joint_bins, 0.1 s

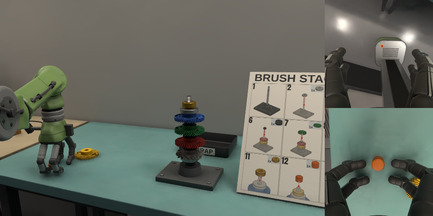R joints -5 8 36 55 138 122 144, 550 -156 -3, 0 0 -100, 100 -2 0, 43, tips 18 -29 131, 18 29 130, -18 26 130, -18 -26 130. L joints -4 -60 95 84 105 165 -161, 345 178 166, 0 0 -100, 0 -100 0, 126, tips 18 74 147, 18 -74 147, -18 -74 147, -18 74 147. Torso joints 739. Base. Camera -233 -551 360, 97 11 -23, 11 -99 -4

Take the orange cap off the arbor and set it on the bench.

128 128 128 128 128 128 128 78 128 130 128 128 128 128 128 128 128 128 129 128 128 128 128 128 128 128 128 255 128 128 128 128 128 128 128 128 128 128 128 128 128 128 128 128
